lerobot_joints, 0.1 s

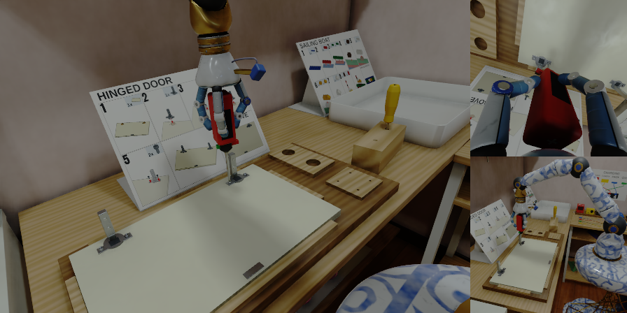R joints 16 36 12 81 -9 65 -77, 585 -72 191, 0 -1 -100, 25 97 -1, 40, tips 0 -23 146, 24 12 146, -26 23 145. Torso joints 516. Base. Camera 136 256 416, 69 -54 -48, -65 -76 -9
{"j1.pos": 15.5, "j2.pos": 35.5, "j3.pos": 12.3, "j4.pos": 80.8, "j5.pos": -8.7, "j6.pos": 64.7, "j7.pos": -77.4, "grip.pos": 28, "thumb_x.pos": 0.0, "thumb_y.pos": -22.9, "thumb_z.pos": 145.7, "index_x.pos": 23.6, "index_y.pos": 12.0, "index_z.pos": 146.0, "middle_x.pos": -26.3, "middle_y.pos": 22.8, "middle_z.pos": 145.2, "t1.pos": 515.6, "forward.pos": 0.0, "left.pos": 0.0, "turn_left.pos": 0.0}

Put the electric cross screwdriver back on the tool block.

{"j1.pos": 17.3, "j2.pos": 35.2, "j3.pos": 14.2, "j4.pos": 81.5, "j5.pos": -9.4, "j6.pos": 63.9, "j7.pos": -84.7, "grip.pos": 18, "thumb_x.pos": -1.0, "thumb_y.pos": -1.3, "thumb_z.pos": 135.3, "index_x.pos": -14.3, "index_y.pos": 10.6, "index_z.pos": 126.8, "middle_x.pos": 5.3, "middle_y.pos": -10.1, "middle_z.pos": 121.5, "t1.pos": 515.6, "forward.pos": 0.1, "left.pos": 0.0, "turn_left.pos": 0.0}
